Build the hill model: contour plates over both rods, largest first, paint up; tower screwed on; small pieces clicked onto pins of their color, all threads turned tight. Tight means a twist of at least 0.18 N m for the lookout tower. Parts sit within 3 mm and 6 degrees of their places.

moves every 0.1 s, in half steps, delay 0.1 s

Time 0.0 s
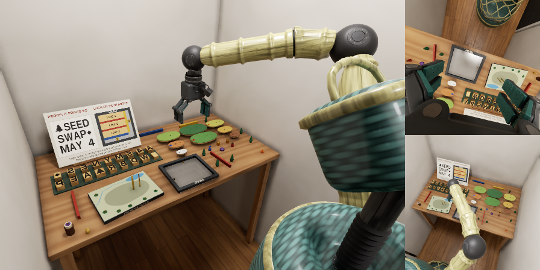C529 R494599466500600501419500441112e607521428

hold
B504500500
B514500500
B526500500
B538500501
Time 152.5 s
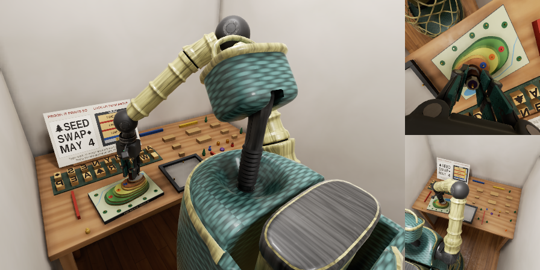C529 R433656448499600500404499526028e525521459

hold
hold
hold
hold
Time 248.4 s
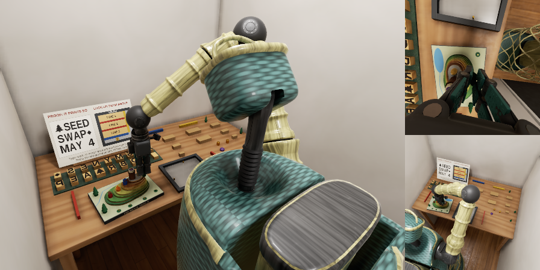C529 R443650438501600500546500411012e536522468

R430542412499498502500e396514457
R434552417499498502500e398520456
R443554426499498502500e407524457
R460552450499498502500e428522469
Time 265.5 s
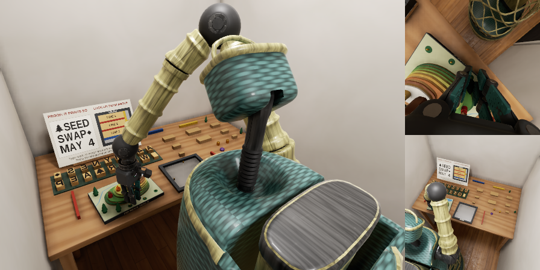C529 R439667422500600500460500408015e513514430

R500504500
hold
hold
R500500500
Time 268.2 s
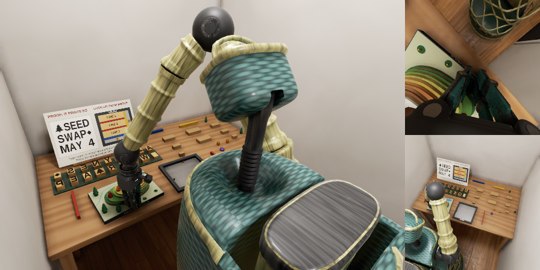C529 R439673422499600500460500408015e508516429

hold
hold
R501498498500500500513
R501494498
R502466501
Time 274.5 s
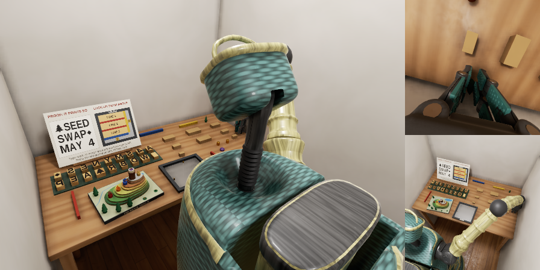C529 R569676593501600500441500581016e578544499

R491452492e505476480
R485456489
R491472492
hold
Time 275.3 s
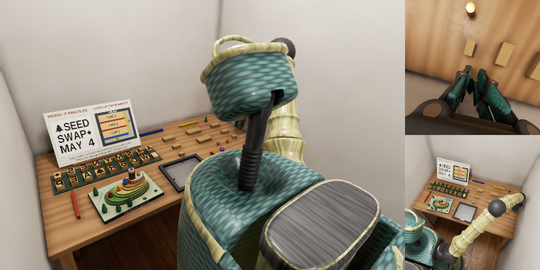C529 R567666591501600500440501580016e578537493

R438482414502476501500
R428482400500470500500
R424484395498464499500e487450446
R423484397498462499500e493454448
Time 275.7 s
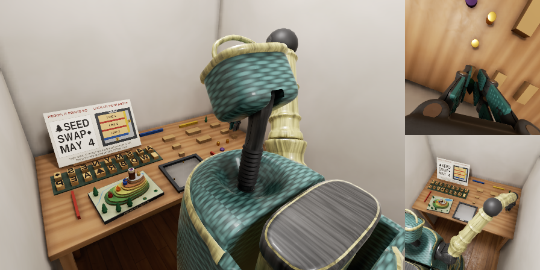C529 R553663572501600501426499567016e574526482

R424482395497462501500
R421482391497460501500
R422484394497458501500
R424486395497456501500e494470453
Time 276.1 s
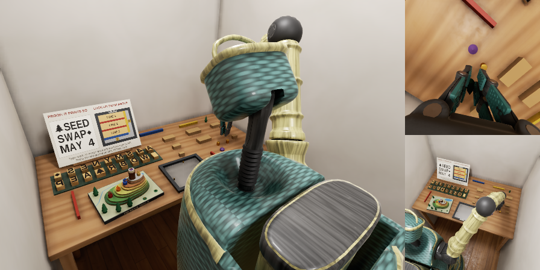C529 R536660550501600501409500542016e571517470

R423490397499454502500e496474459
R422492394499454502500e494478462
R422494394497454501500e491480467
R422496394497454501500e487484470
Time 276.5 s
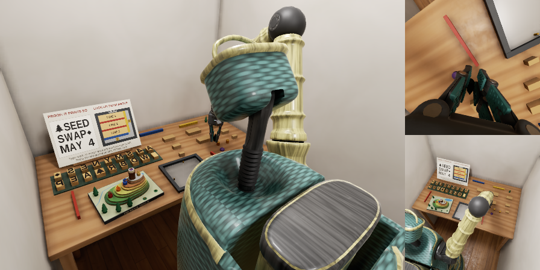C529 R520658527500600501400500509016e568511460

R422498394497454501500e485486473
R422498394499454502500e483488477
R421498396499454502500e480490479
R421500396499454502500e475494484
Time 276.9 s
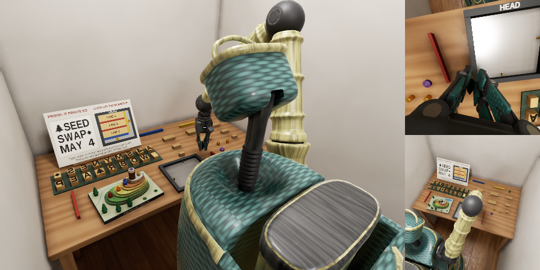C529 R505658507501600501402501479016e564509455

R422502394497454501500e471498486
R422504394497454501500e466498488
R421506396497456501500e460500489
R421506396497458501500e455502491
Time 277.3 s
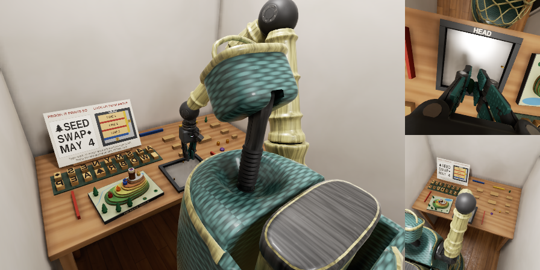C529 R486659481501600501417501444016e553507449

R421508396499458502500e450504490
R421510396498460503500e446506490
R422512394496462502500e441510487
R421512396497464501500e435512484
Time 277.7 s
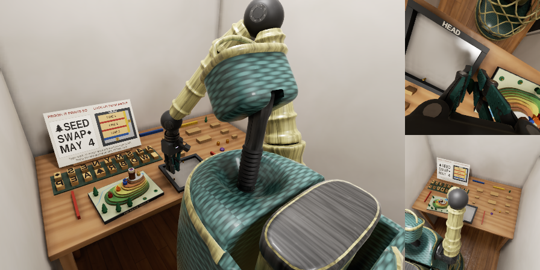C529 R472661461501600501435502424016e544507446

R424514399497468501500e433514485
R430516408497472501500e434516483
R446520428499482502500e442516485
R461522451498492503500e453514490
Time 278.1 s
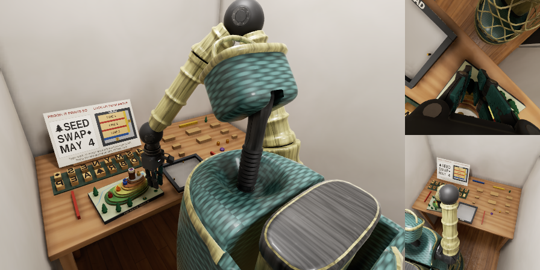C529 R455664437501600501458501409016e525511439

R480520475e470512497
R492514493e486508501
R497508501
hold
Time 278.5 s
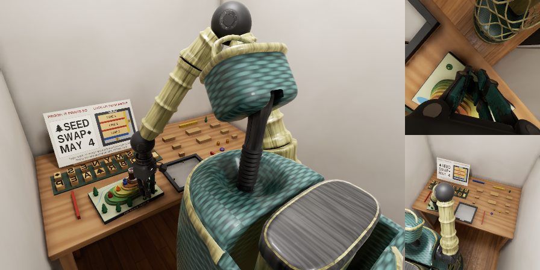C529 R451668433500600500459500409016e521512438

hold
R500500500
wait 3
R501502498
R504504498
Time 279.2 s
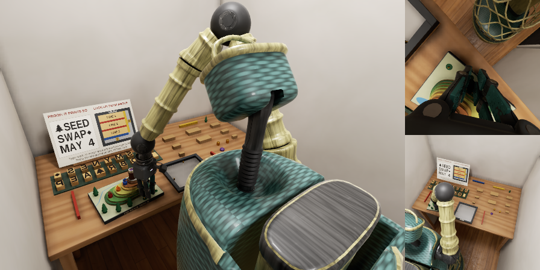C529 R451669433500600500459500409016e521512438

R504504498
R503504499
R500504500
R500506500
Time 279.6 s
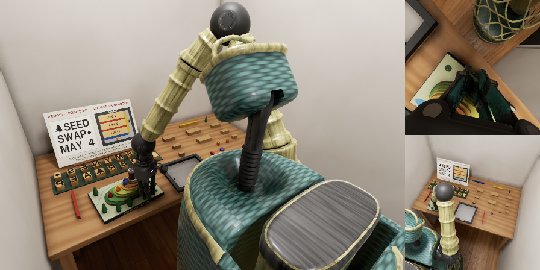C529 R452670432500600500459500409016e520513438

R500508500
R500510500
hold
hold
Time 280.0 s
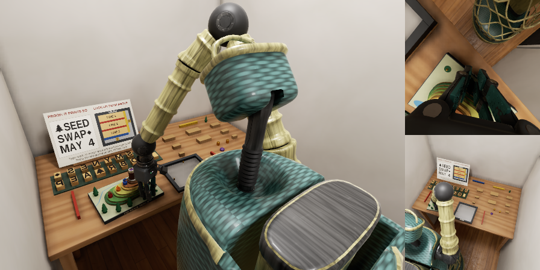C529 R452671432499600500459500409016e519513438

R500510500
R500516500
R500520500
R500524500
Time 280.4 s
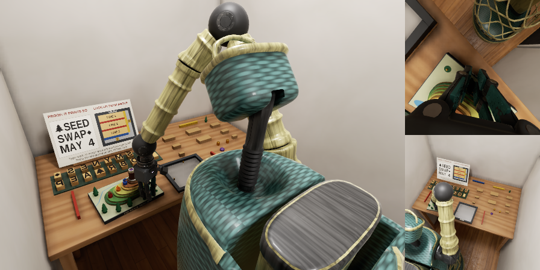C529 R452671432498600501459500409016e519513437

hold
hold
hold
R500510500
R500500500
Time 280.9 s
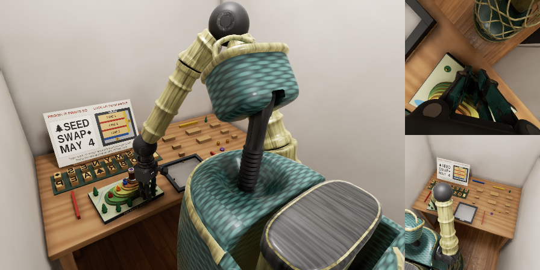C529 R452671432498600501459500409016e519513437

R500498500
R500498500
hold
hold
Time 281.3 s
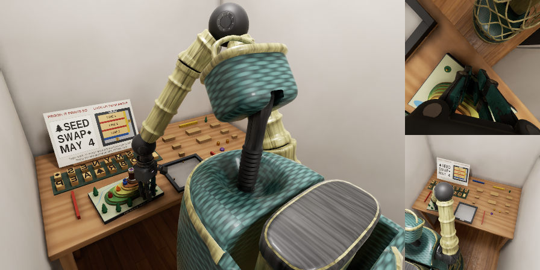C529 R452671432500600500459500409016e519513438

hold
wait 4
R500498500
R500494500
R500492500
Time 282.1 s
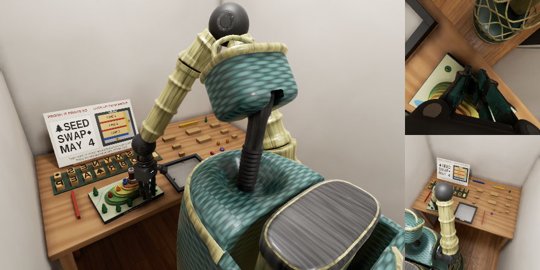C529 R452670432500600500459500409016e520513438

R500492500
R500494500
R500496500
hold
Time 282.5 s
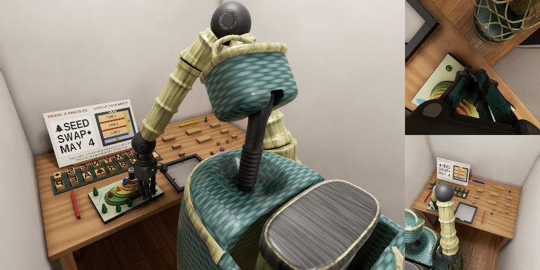C529 R452669432500600500459500409016e521512438

R500498500
hold
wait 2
R498504499
R498506499
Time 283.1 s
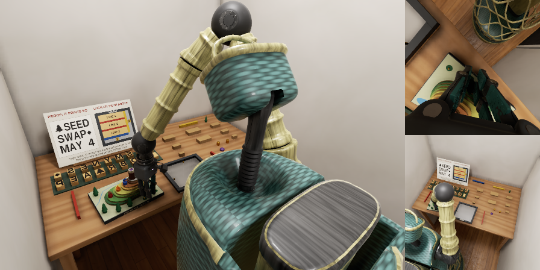C529 R452669432500600500459500409016e521512438

R500508500
R500508500
R500508500
R500508500
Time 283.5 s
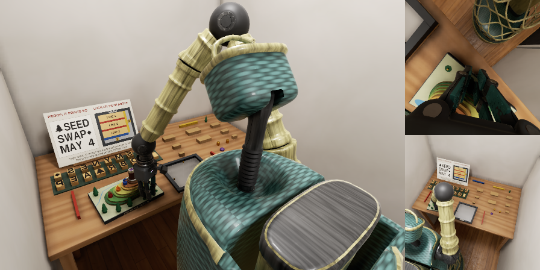C529 R452670433500600500459500409016e519513438

R500506500
hold
hold
R500508500
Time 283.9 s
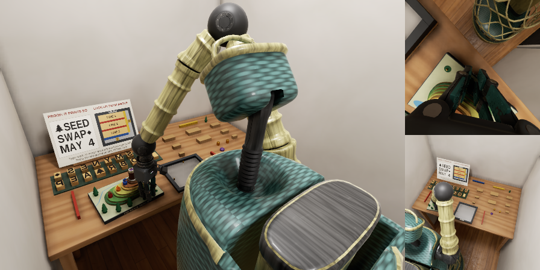C529 R452671433499600500459500409016e519513438

R500512500
R500512500
R501508498
R501510498
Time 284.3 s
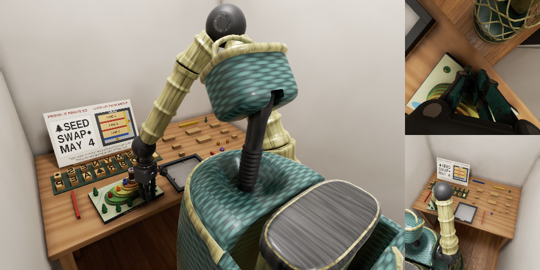C529 R452672432499600500459500409016e517514437

hold
hold
R502502501
R502498501
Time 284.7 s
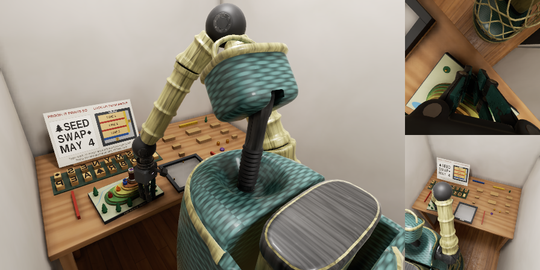C529 R452673433499600500459500409016e517514437

hold
hold
hold
R501496498
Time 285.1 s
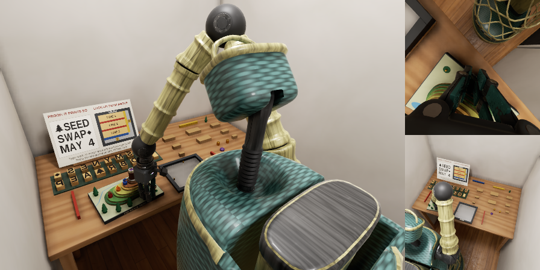C529 R452673433500600500459500409016e517514438

hold
hold
hold
hold
R503498499500498500513
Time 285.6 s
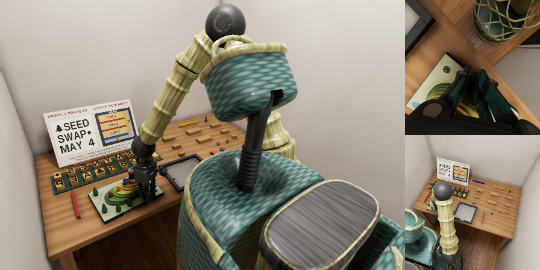C529 R451673433500600500459500409016e517514438

R503494499
R500468500
R499436502
R504408514e584470513
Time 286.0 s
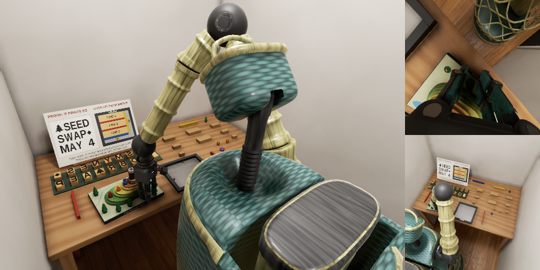C529 R452668433500600500460500408029e523511438

R510398531500500500520e599472524
R522418567e595486540
R530448597e581500552
R534476615e567510561
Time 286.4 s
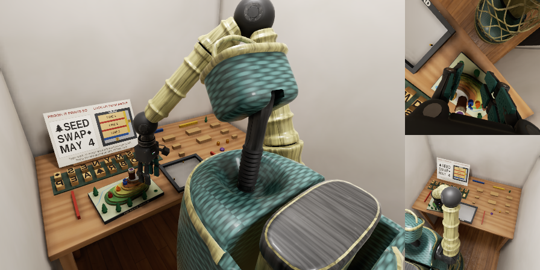C529 R454650440499600500460500408049e540507442

R536490619e555516561
R538496620e552518559
R538496620e549520555
R539496623e548522553
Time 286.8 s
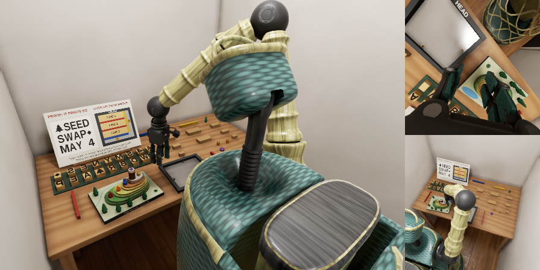C529 R463646468499600500460499408049e556511459

R537496622e546524549
R537498622e541528549
R537500622e540530548
R537502622
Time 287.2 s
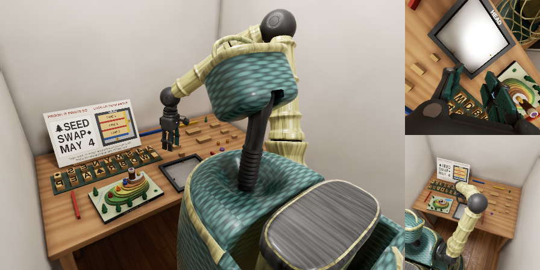C529 R471645495499600499460499408049e567518471

R537506622
R537508622
R539510623e525538549
R539510623e525542549
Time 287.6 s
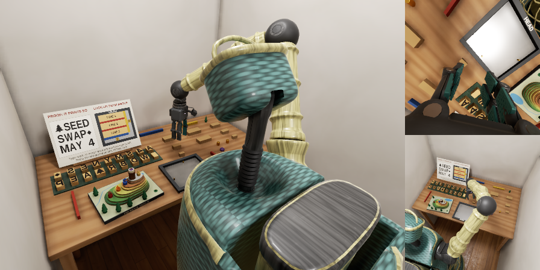C529 R479646521500600499460499408049e574526481

R539510623e520542546
R537510622e515542543
R538510620e510544543
R537510622e508546543
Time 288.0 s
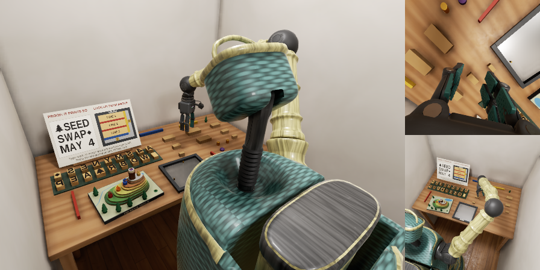C529 R486647544500600499460499408049e577533489

R537512622e503548543
R537516622e499552543
R538520620e492556543
R538520620e489560544
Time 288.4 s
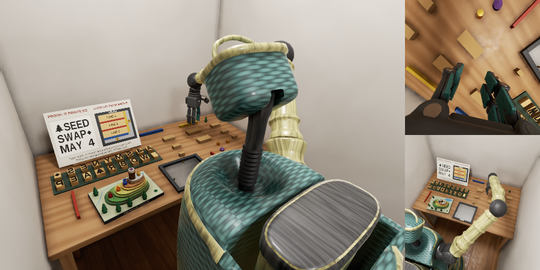C529 R496650573500600499460499409049e578547501

R538522620
R535522621
R535522621
R537522622
